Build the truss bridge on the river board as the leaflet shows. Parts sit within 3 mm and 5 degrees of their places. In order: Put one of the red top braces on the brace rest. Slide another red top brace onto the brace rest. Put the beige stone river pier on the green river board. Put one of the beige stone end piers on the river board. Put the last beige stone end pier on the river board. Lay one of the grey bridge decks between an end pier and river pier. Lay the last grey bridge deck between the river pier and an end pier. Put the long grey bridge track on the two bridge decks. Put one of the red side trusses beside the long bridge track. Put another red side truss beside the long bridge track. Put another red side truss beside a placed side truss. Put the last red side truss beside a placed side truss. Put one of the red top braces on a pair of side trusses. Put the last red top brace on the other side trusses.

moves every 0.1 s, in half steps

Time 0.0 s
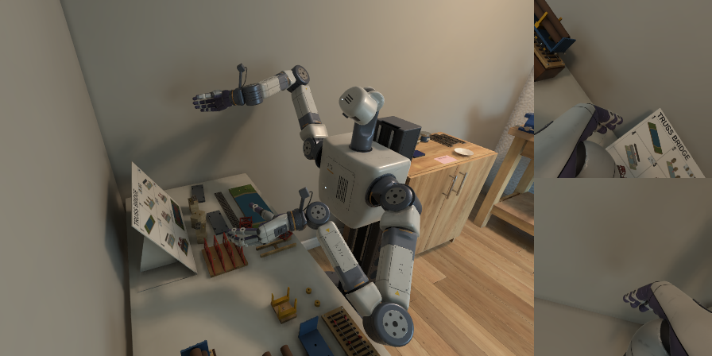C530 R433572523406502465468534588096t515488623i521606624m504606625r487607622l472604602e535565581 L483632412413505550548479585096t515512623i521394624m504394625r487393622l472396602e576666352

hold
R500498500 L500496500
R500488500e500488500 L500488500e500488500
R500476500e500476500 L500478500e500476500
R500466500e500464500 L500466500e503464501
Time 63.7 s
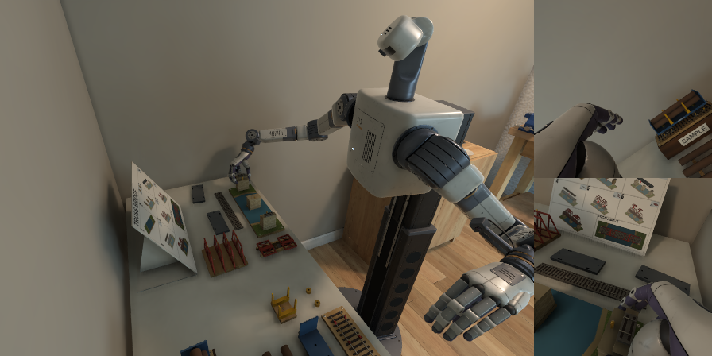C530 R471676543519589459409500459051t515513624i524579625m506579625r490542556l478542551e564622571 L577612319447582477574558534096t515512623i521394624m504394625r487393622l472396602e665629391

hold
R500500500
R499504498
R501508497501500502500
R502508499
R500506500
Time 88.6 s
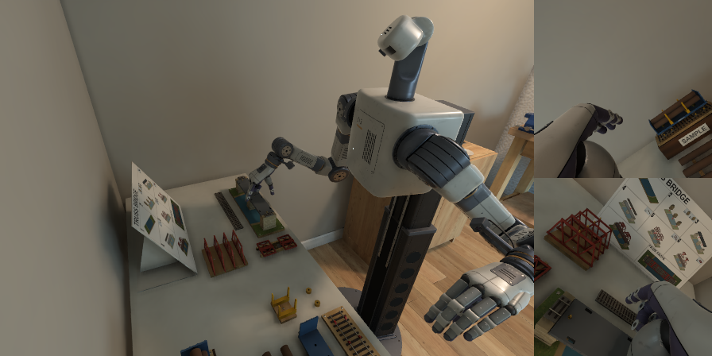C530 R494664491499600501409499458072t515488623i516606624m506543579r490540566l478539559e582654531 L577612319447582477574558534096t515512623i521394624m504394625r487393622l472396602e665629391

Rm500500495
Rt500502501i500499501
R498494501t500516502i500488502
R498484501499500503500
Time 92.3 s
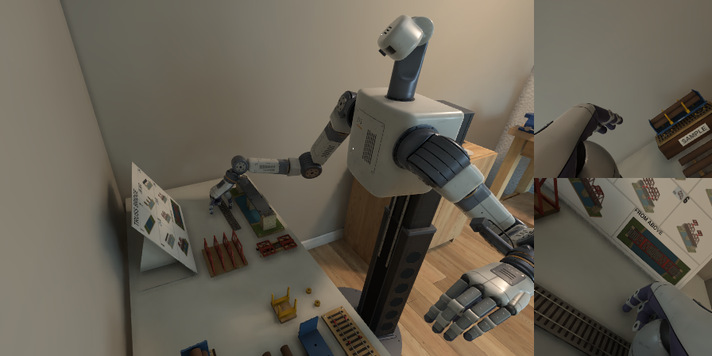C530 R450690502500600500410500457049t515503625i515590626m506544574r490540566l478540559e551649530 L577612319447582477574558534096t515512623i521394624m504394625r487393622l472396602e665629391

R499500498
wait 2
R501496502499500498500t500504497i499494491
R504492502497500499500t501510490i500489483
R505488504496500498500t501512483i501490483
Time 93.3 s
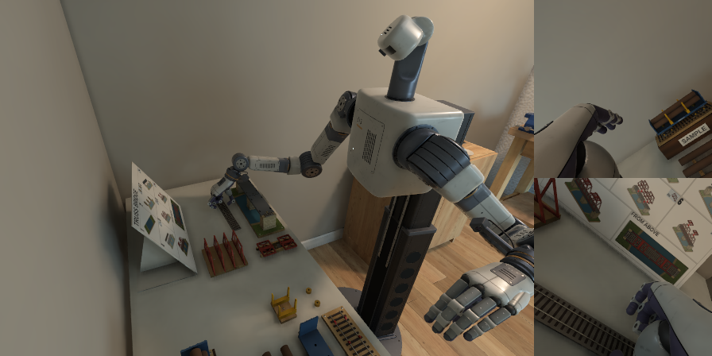C530 R452688503503600495410500457031t516515608i516578608m506544574r490540566l478540559e552648531 L577612319447582477574558534096t515512623i521394624m504394625r487393622l472396602e665629391

R512498505495500499500t500502500i500499500m500499500r500500499l501500500
R510498506494500497500t501507497i501495499m500500498r500500498l500500499
R507500505t501499498i500502501m500500501r500500501l500500501
R505500501i500502500
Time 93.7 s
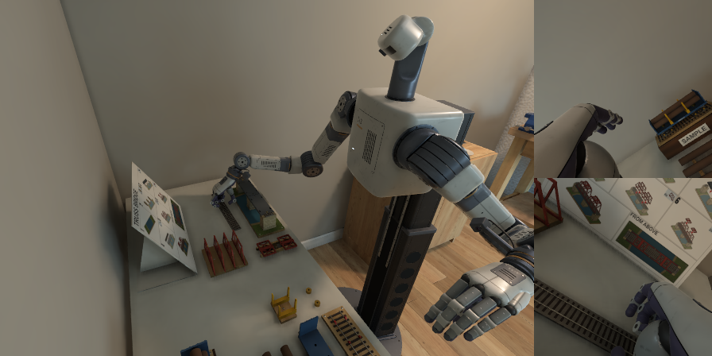C530 R454687504504600491410500457024t516520607i517574607m506544573r490540565l479540559e553648533 L577612319447582477574558534096t515512623i521394624m504394625r487393622l472396602e665629391

hold
hold
hold
R500508500499498498500
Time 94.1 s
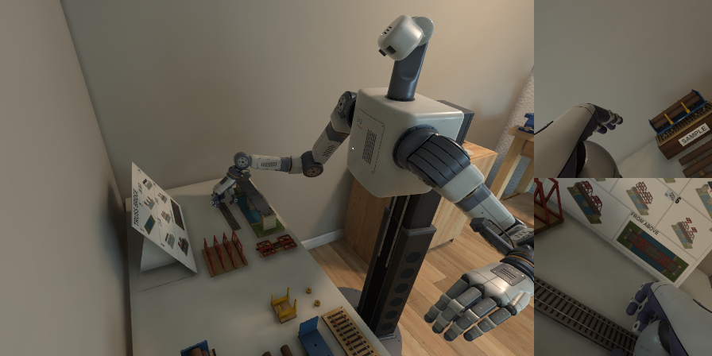C530 R455687504504600491410500457029t516516607i516577608m506544574r490540566l479539560e553648533 L577612319447582477574558534096t515512623i521394624m504394625r487393622l472396602e665629391

R502516499
R502526499500498500500
R502532496
R502528496498498501500
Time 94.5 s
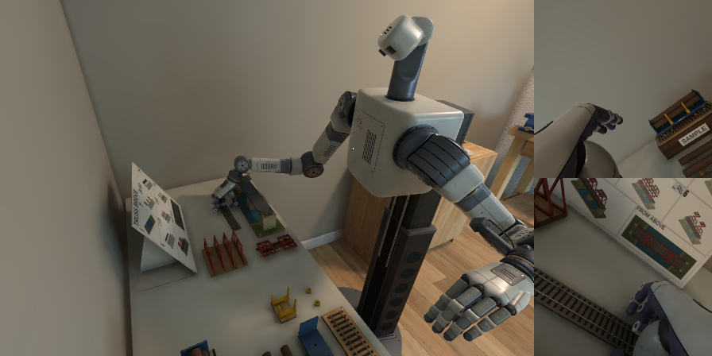C530 R455692503505599491410500455029t516516607i516577608m506544574r490540566l479539560e554649532 L577612319447582477574558534096t515512623i521394624m504394625r487393622l472396602e665629391

R501520497
R500510500
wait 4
Rt499500500
hold
hold
Rt500506499i500495500
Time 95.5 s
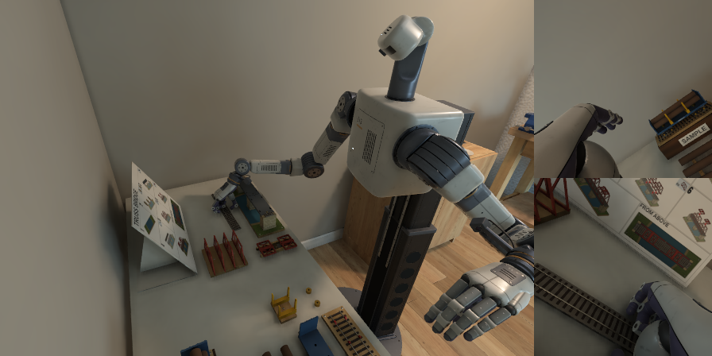C530 R455694503505599490411500455029t516516607i516577608m506544574r490540566l479539560e554649532 L577612319447582477574558534096t515512623i521394624m504394625r487393622l472396602e665629391

Rt501506499
Ri500495500
Ri501495500
Ri501495500
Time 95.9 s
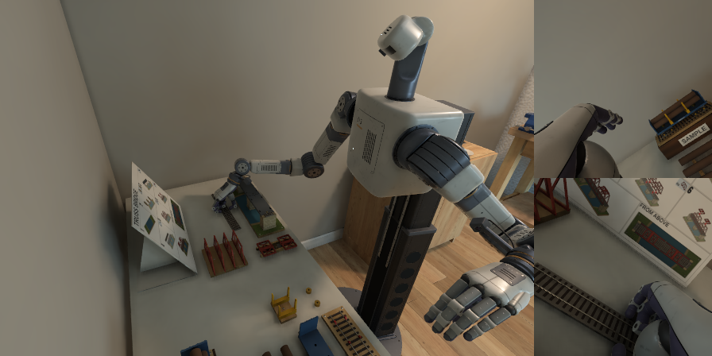C530 R455695503505599490411500455020t517522606i517572608m506544574r490540566l479539560e554649532 L577612319447582477574558534096t515512623i521394624m504394625r487393622l472396602e665629391

Rt500499500i501495500
Ri500498499
R501502502t500502500i500498499m500500498r500500498l500500498
R501504502t500505499i500496499m500500497r500500497
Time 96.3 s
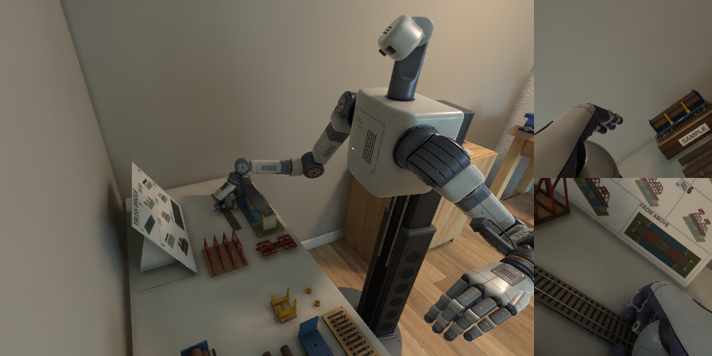C530 R455694503505599490411500455020t517521606i517568607m506544574r490540566l479540559e554649532 L577612319447582477574558534096t515512623i521394624m504394625r487393622l472396602e665629391

R500506500l500500498
Ri501495499m500500498r500501498l500500498
Rt500504499i501494498m500500498r500501498
Rt500505499i501493498m500500498r500501498l500500498
hold
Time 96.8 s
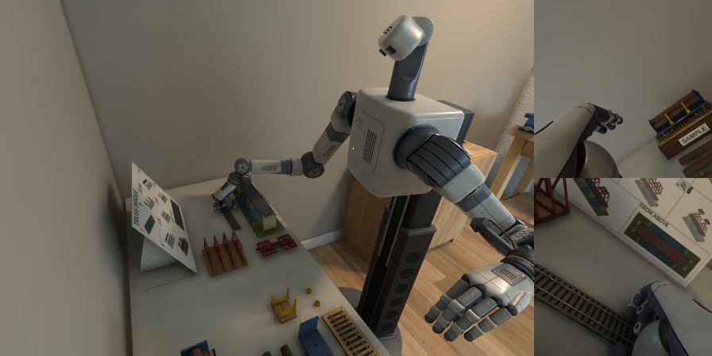C530 R455694503504599490411500455019t517523606i517569608m506544569r490541562l478540556e554649532 L578612319447582477574558534096t515512623i521394624m504394625r487393622l472396602e665629391

Rt500506498i501492497m500500498r500500498l501501498
hold
Rt500507498i501491497m500500498r500501498
Rt500508497i501490496m500500498r500501498l500500499
R500500500
R500494500t500509497i502489496m500501498r500500498l500500499
R503476501500502504500
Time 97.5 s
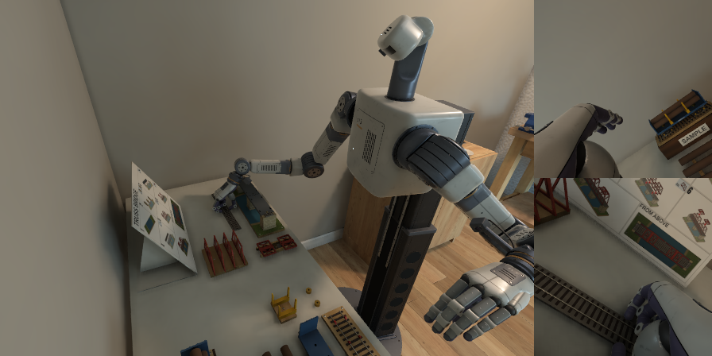C530 R455694503505599490411500455019t517523607i517569608m506544566r490542559l479540553e554649532 L577612319447582477574558534096t515512623i521394624m504394625r487393622l472396602e665629391

R504458500502502512500t500511496i502488495m500501498r500501498l500501499
R512440500503502521500
R519430501503502530500t501512495i502487494m500500498l500501498
R532422503504504535500
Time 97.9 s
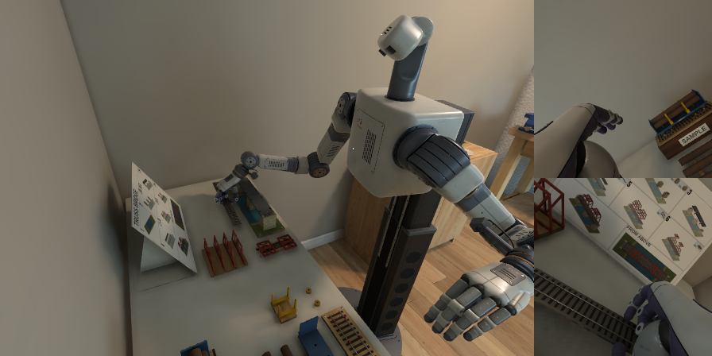C530 R457683503491599492411489456019t517523607i517569608m506545564r490543557l478541552e561650534 L577612319447582477575558534096t515512623i521394624m504394625r487393622l472396602e665629391

R546422504503504533500
R566428506e573506516
R579438510497502499500
R580456512493500479500
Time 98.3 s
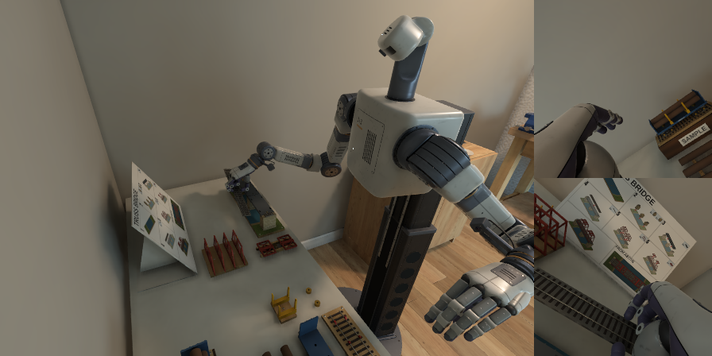C530 R470667505479598493412478458019t518523607i517569608m506545563r490543557l478542551e575651538 L577612319447582477574558534096t515512623i521394624m504394625r487393622l472396602e665629391

R575472510491500468500
R566486511493500463500
R561494509494500465500
R548506507494498473500
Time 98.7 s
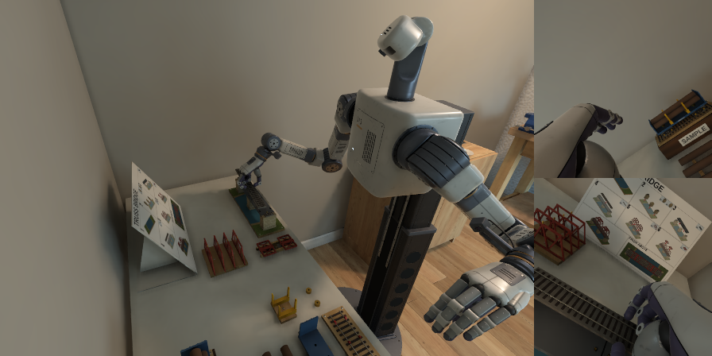C530 R484665507501599488409496459019t518523607i517569608m506545563r490543557l478542551e578649544 L577612319447582477575558534096t515512623i521394624m504394625r487393622l472396602e665629391

R534520503495498482500
R518526503
R505524501
R500516500
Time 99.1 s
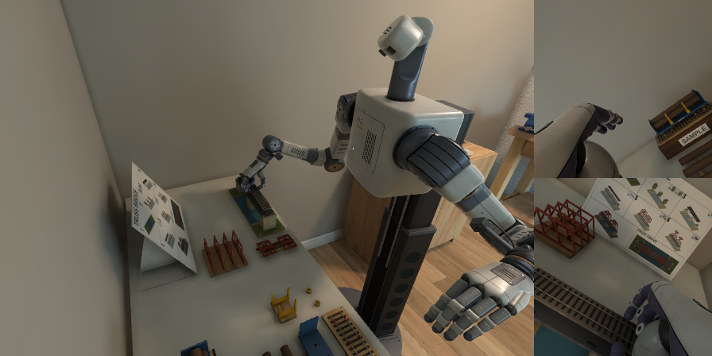C530 R488669507506599486409500458019t518523607i517569608m506545563r490543557l478542551e581648545 L577612319447582477574558534096t515512623i521394624m504394625r487393622l472396602e665629391

hold
hold
hold
R500500500499500498500
R498500501496498498500
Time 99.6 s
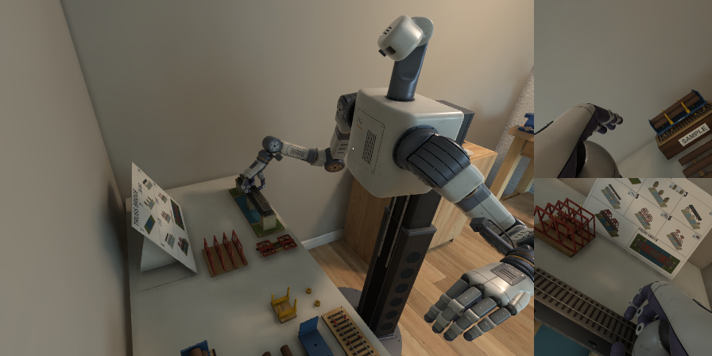C530 R488670507507599486409501458019t518523607i517569608m506545563r490543557l478542551e581648544 L577612319447582477574558534096t515512623i521394624m504394625r487393622l472396602e665629391

R498502501496496498500
R500508500
R500512500
R502512499
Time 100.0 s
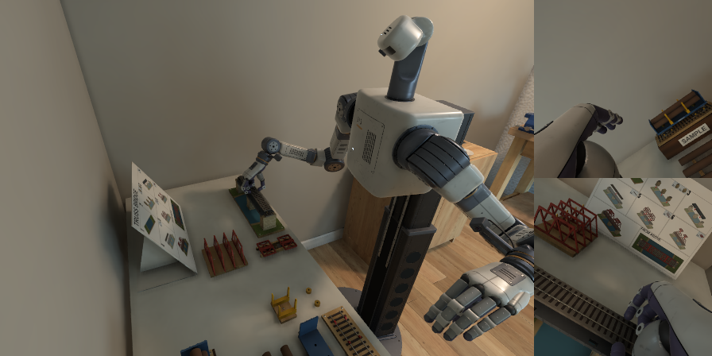C530 R488672507508598484410501457019t518523607i517569608m506545563r490543557l478542551e581648545 L577612319447582477574558534096t515512623i521394624m504394625r487393622l472396602e665629391

R500510500
R500508500t499512495r499500499
R500506500
R500506500
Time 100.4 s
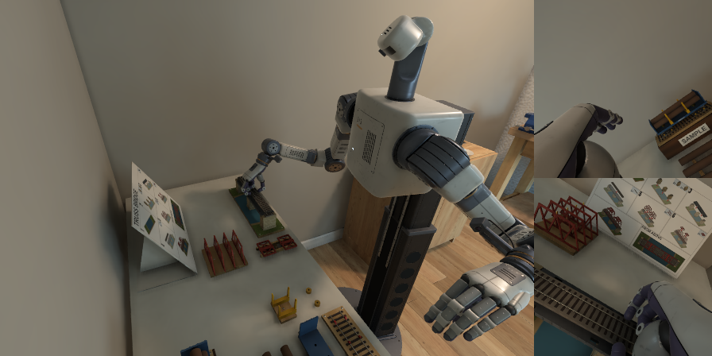C530 R488673507508598484410501457019t517523607i517569608m506545563r490543556l478542551e581648544 L577612319447582477574558534096t515512623i521394624m504394625r487393622l472396602e665629391

R500508500e504504491
R500510500
R500500500
hold
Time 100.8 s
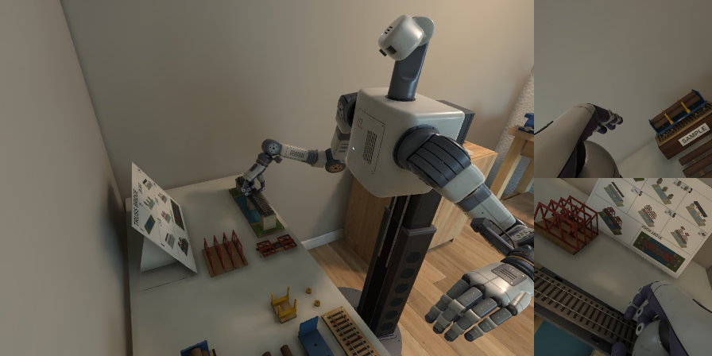C530 R488673507508598484410501457019t517523607i517569608m506545563r489543556l478542551e581649543 L578612319447582477574558534096t515512623i521394624m504394625r487393622l472396602e665629391

hold
hold
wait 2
R500494500
R500490500
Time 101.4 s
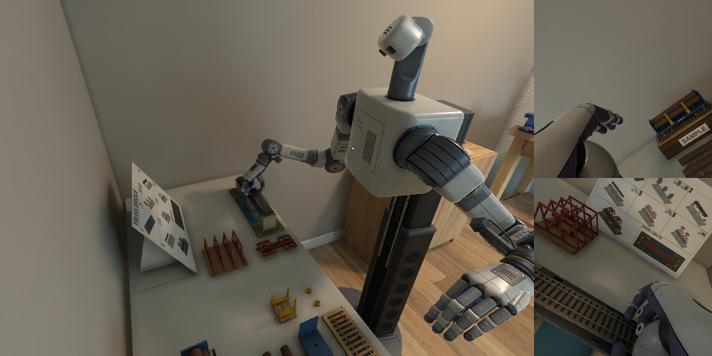C530 R488673507508598484410501457019t517523607i517569608m506545563r489543556l478542551e581649543 L577612319447582477574558534096t515512623i521394624m504394625r487393622l472396602e665629391

R500484500
R500484500
R500484500
R500486500
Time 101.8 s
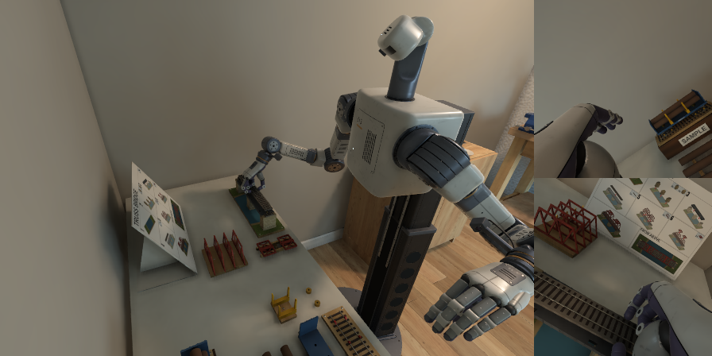C530 R488670507508598484410501457019t517523607i517569608m506545563r489543556l478542551e580648544 L577612319447582477574558534096t515512623i521394624m504394625r487393622l472396602e665629391

hold
hold
hold
hold
R499500498497504499500
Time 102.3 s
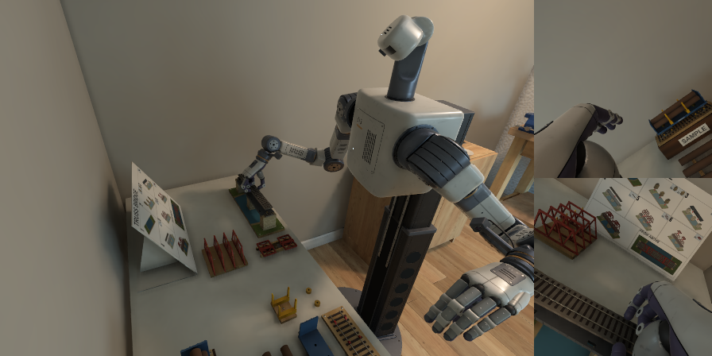C530 R488669507508598484410501457019t517523607i517569608m506545563r489543556l478542551e580648544 L577612319447582477574558534096t515512623i521394624m504394625r487393622l472396602e665629391

R499502498496506498500
R500506500
R500510500
R502512499
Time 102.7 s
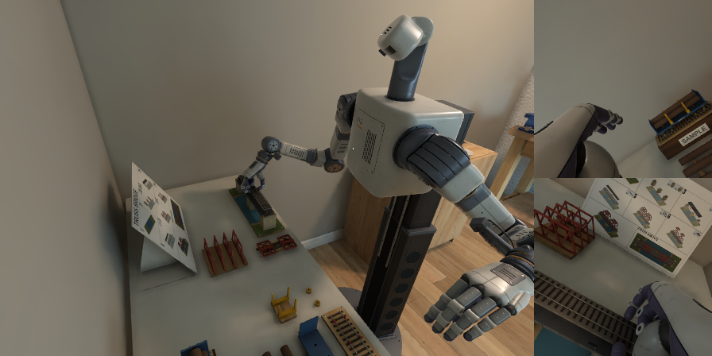C530 R488670507509598483409501459019t517523607i517569608m506545563r489543556l478542551e580649544 L577612319447582477574558534096t515512623i521394624m504394625r487393622l472396602e665629391

R502512499
R500512500
R500510500
R500508500
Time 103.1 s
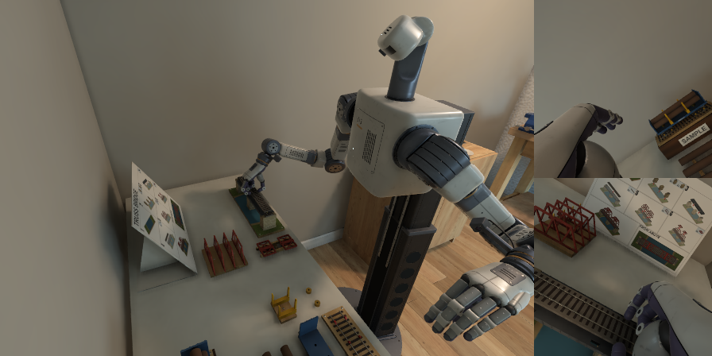C530 R488673507509598483409501459019t517523607i517569608m506545563r489543556l478542551e581649543 L577612319447582477574558534096t515512623i521394624m504394625r487393622l472396602e665629391

R500506500
R500506500
R500508500
R500510500
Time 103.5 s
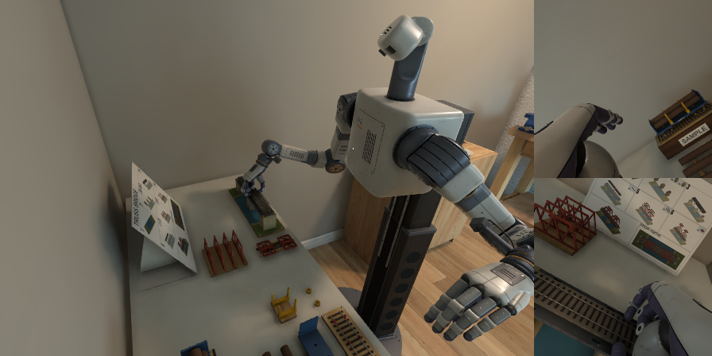C530 R488674507509598483409501459019t517523607i517569608m506545563r489543556l478542551e582649543 L577612319447582477574558534096t515512623i521394624m504394625r487393622l472396602e665629391

R500508500
R500504500
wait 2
Rt500509497i502490497
Rt500503499i501497499
Rt500499500i500501500
Rt499496500i499504500
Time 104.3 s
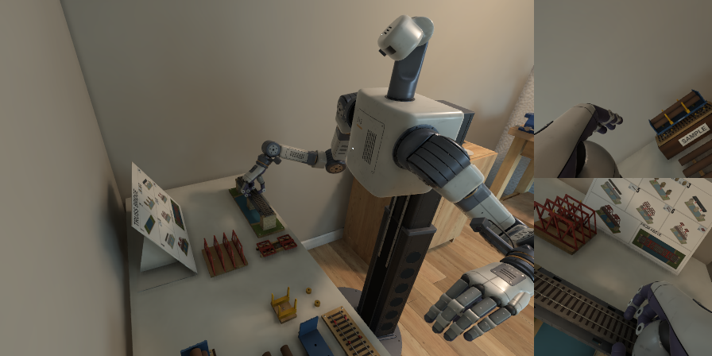C530 R488675507509598483409501459020t517523607i517570608m506545563r489543556l478542551e582649543 L577612319447582477574558534096t515512623i521394624m504394625r487393622l472396602e665629391

Rt499494501i499507500m500500501r500500501
Rt499494500i499508499m500499505r500498504l500499501
Rt500497500i500505500m500498507r500499503l501498505
Rt499499500i500502500m500499507r500498507l500498504
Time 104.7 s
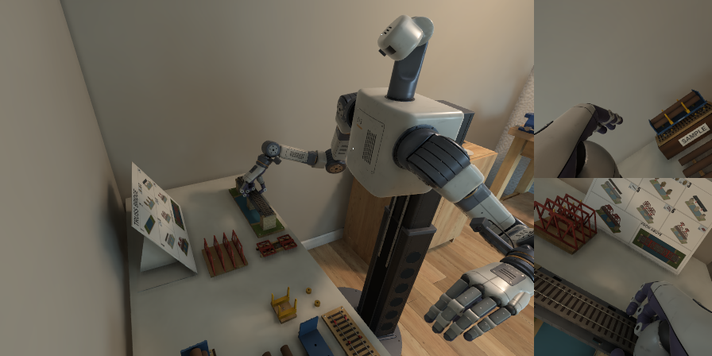C530 R488675507509598483409501459029t516517607i516578608m506543569r490541559l478540554e582649543 L577612319447582477574558534096t515512623i521394624m504394625r487393622l472396602e665629391

Rt500500499m500500506l501498504
Rr500499505l501498503
R500498500t501500500i500499500m500500503l501499503
R499488503r500500502
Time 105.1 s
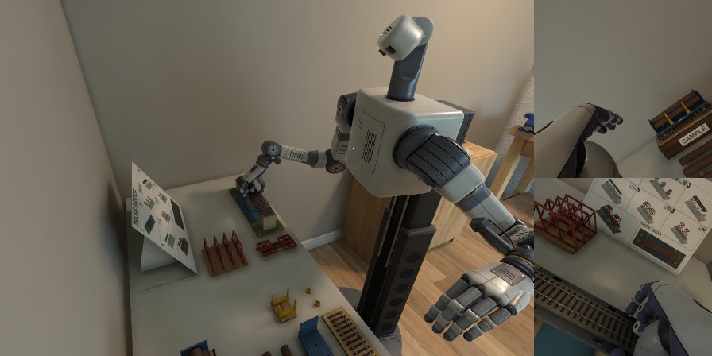C530 R488675507509598483409501459028t516517607i516577608m506543574r490540565l479538558e582649543 L577612319447582477574558534096t515512623i521394624m504394625r487393622l472396602e665629391

R499474503m500500501
R498452504l500501501
R499440505
R499448505l500501501
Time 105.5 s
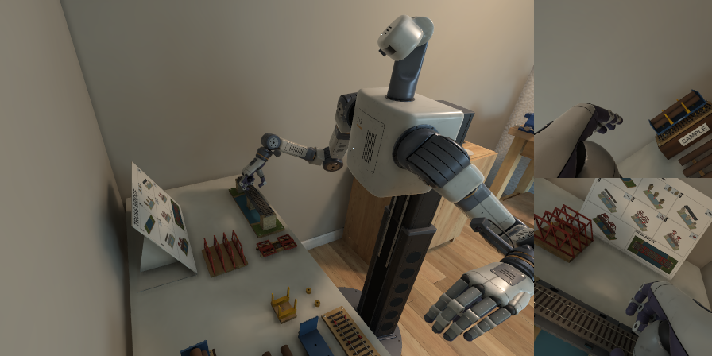C530 R488667507509598483409501459028t516517607i516577608m506543574r490540566l478539559e579648545 L577612319447582477574558534096t515512623i521394624m504394625r487393622l472396602e665629391

R499464503
R498482501
hold
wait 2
Rt500499501i500501502m500500501
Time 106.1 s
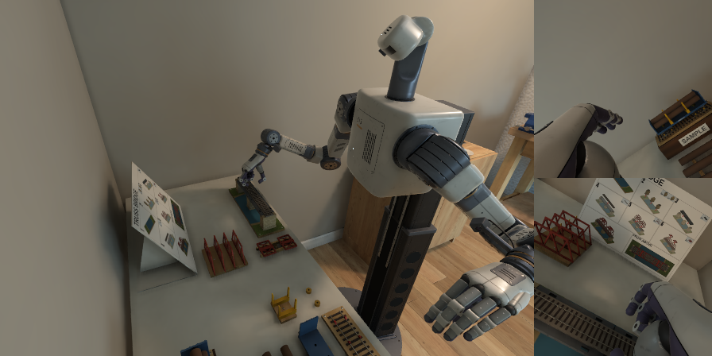C530 R487662508509598483409501459028t516517607i516577608m506543574r490540566l478539559e577647546 L577612319447582477574558534096t515512623i521394624m504394625r487393622l472396602e665629391

Rt501495509i500508511m499502514
Rt501485515i502519516m499512534
Rt498476515i504525513m499542547
Rt497478508i507519506m501555536
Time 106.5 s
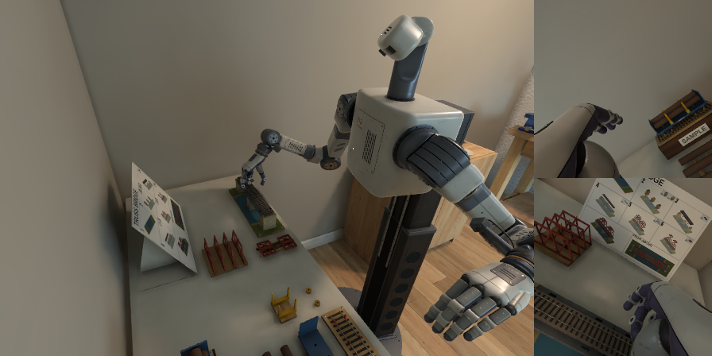C530 R487662508509598483409501459057t517503622i518596624m505554608r490540566l478539559e577647546 L577612319447582477574558534096t515512623i521394624m504394625r487393622l472396602e665629391

Rt500485501i503509501m501550517
Rt500494499i504503500
Rt500497499m501512500
hold
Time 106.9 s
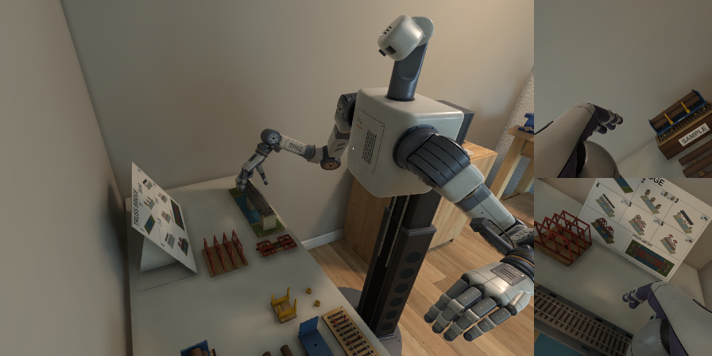C530 R487662508509598483409501459096t516488623i523606624m506604625r490540566l478539559e577647546 L577612319447582477574558534096t515512623i521394624m504394625r487393622l472396602e665629391

R501496497t499514501i501491501m500489500
R499490494501500502500t500517501i500485501m500488500
R495484480502500503500t500516501i500486501m500489500
R494482457501500506500t500512500i500489500m500488500
